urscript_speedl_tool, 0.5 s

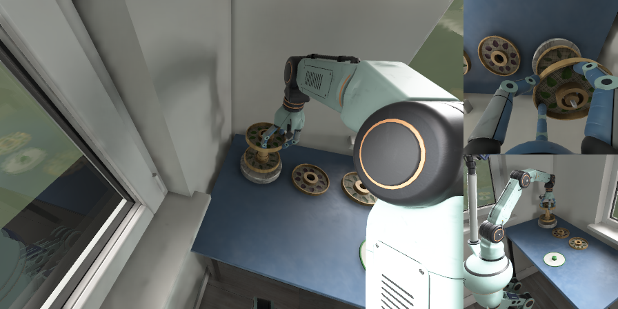R 177 459 461, 0 100 -1, -73 0 69, 76, tips 0 -10 148, 54 35 146, -53 35 146. Base. Camera 1437, 0 75 66, 100 0 0

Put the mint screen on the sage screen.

speedl(in_tool([0.001, -0.001, 0.076, 0.00, 0.00, 0.00]), a=5)
rq_move(114)
set_thumb([0.000, 0.000, 0.000])
set_index([0.000, 0.000, 0.000])
set_middle([0.000, 0.000, 0.000])
set_base([0.000, 0.000, 0.000])
